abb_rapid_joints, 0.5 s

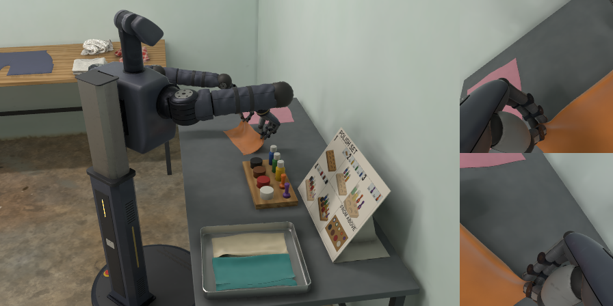R joints 97 46 -119 102 63 -60 88, 554 -228 70, -19 11 -98, 92 -33 -22, 0, tips 17 34 124, 24 46 124, 6 43 124, -10 43 56, -22 42 51. L joints 74 10 -86 66 61 -52 25, 644 -54 66, -3 1 -100, -81 59 3, 0, tips 15 -41 123, 23 -53 124, 7 -53 124, -10 -43 56, -22 -42 51. Torso joints 669. Base. Camera -996 -1266 1070, 68 54 -50, 62 -79 -1
T_ROB_R: MoveAbsJ [97.1,45.7,-118.8,102.1,63.1,-60.1,87.9], vmax, fine, tool0;
T_ROB_R: g_MoveTo 0.0;
T_ROB_R: Set_thumb [16.6,33.5,123.5];
T_ROB_R: Set_index [24.5,45.5,124.0];
T_ROB_R: Set_middle [5.6,43.4,123.7];
T_ROB_R: Set_ring [-10.2,43.1,56.1];
T_ROB_R: Set_little [-22.0,41.7,51.0];
T_ROB_L: MoveAbsJ [73.7,9.8,-85.8,65.7,60.9,-51.9,25.4], vmax, fine, tool0;
T_ROB_L: g_MoveTo 0.0;
T_ROB_L: Set_thumb [15.1,-40.7,122.5];
T_ROB_L: Set_index [22.8,-53.0,124.3];
T_ROB_L: Set_middle [6.6,-53.3,124.2];
T_ROB_L: Set_ring [-10.1,-42.8,55.8];
T_ROB_L: Set_little [-21.8,-41.6,51.1];
Set_torso [668.8];
Set_base [0.0,0.0,0.0];

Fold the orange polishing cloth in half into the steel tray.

T_ROB_R: MoveAbsJ [101.8,47.0,-119.8,108.8,60.2,-63.6,91.6], vmax, fine, tool0;
T_ROB_R: Set_thumb [16.9,50.6,117.3];
T_ROB_R: Set_index [20.7,38.0,120.5];
T_ROB_R: Set_middle [5.0,37.6,120.1];
T_ROB_R: Set_ring [-10.4,43.4,56.0];
T_ROB_R: Set_little [-21.5,41.5,51.2];
T_ROB_L: MoveAbsJ [76.2,13.2,-85.0,73.8,59.5,-56.1,30.8], vmax, fine, tool0;
T_ROB_L: Set_thumb [17.3,-55.2,116.7];
T_ROB_L: Set_index [21.3,-45.8,121.3];
T_ROB_L: Set_middle [5.5,-47.5,120.9];
T_ROB_L: Set_ring [-10.5,-42.4,56.2];
T_ROB_L: Set_little [-21.3,-41.5,51.5];
